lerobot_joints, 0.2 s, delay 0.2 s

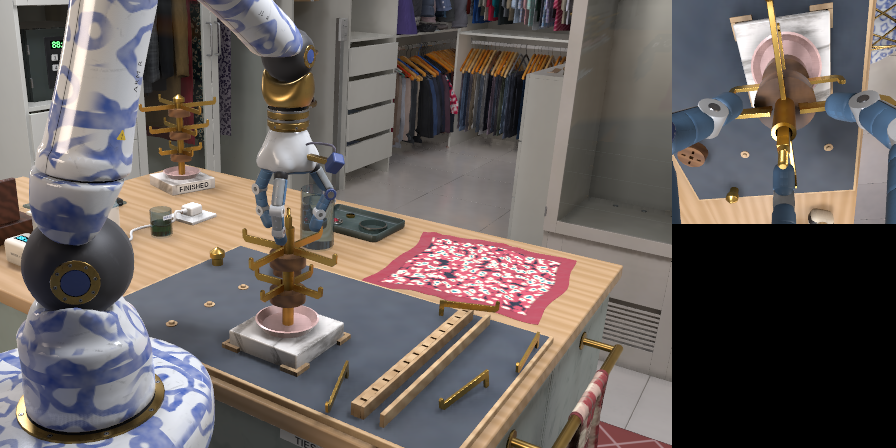R joints 42 7 44 117 -6 57 -137, 427 1 210, 2 1 -100, -79 61 -1, 66, tips 0 -41 146, 35 20 147, -36 20 146. Torso joints 591. Base. Camera -376 -604 572, 79 51 -34, 55 -83 3
{"j1.pos": 41.6, "j2.pos": 7.5, "j3.pos": 44.4, "j4.pos": 116.8, "j5.pos": -5.9, "j6.pos": 56.7, "j7.pos": -136.7, "grip.pos": 46, "thumb_x.pos": 0.0, "thumb_y.pos": -40.7, "thumb_z.pos": 146.5, "index_x.pos": 35.2, "index_y.pos": 20.4, "index_z.pos": 146.5, "middle_x.pos": -35.6, "middle_y.pos": 20.4, "middle_z.pos": 146.5, "t1.pos": 591.4, "forward.pos": 0.0, "left.pos": 0.0, "turn_left.pos": 0.0}

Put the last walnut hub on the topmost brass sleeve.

{"j1.pos": 42.0, "j2.pos": 4.5, "j3.pos": 44.4, "j4.pos": 111.6, "j5.pos": -3.2, "j6.pos": 63.9, "j7.pos": -138.8, "grip.pos": 46, "thumb_x.pos": 0.0, "thumb_y.pos": -40.3, "thumb_z.pos": 146.4, "index_x.pos": 35.6, "index_y.pos": 20.8, "index_z.pos": 146.5, "middle_x.pos": -35.1, "middle_y.pos": 20.3, "middle_z.pos": 146.6, "t1.pos": 591.4, "forward.pos": 0.1, "left.pos": 0.0, "turn_left.pos": 0.0}
